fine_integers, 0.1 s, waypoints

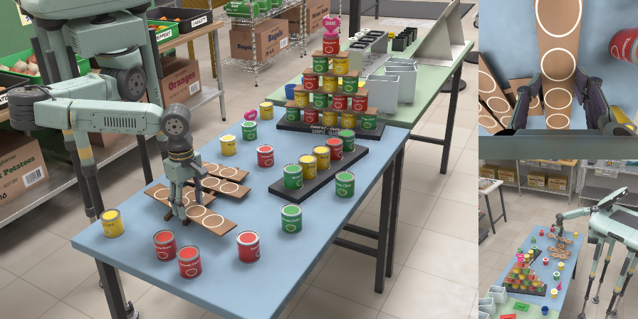R 642 -14 57, 0 0 -100, 23 -97 0, 57. Base. Camera 1638 -418 769, -76 43 -48, 53 84 -8
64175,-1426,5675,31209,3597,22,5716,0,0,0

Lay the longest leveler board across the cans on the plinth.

64341,3346,9647,30900,5685,36,4776,-53,21,2
